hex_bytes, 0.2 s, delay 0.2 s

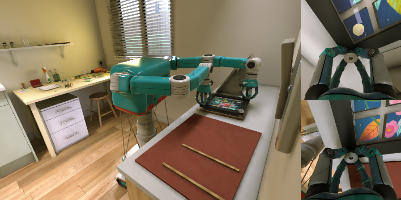R 303 413 886, 0 100 1, -5 1 -100, 24, tips 0 -19 124, 20 0 123, 0 19 123, -18 0 123. L 602 413 921, 1 100 1, -93 0 36, 25, tips 0 19 123, 20 0 123, 0 -19 123, -19 0 123. Base. Camera 472, -3 38 92, 100 8 0

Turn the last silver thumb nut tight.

7FB8027F67FE7F744EB948007D180282980080180082A8017D78008037F98027F980580343DB808008278018268007FF8007D88007D3800802800800800
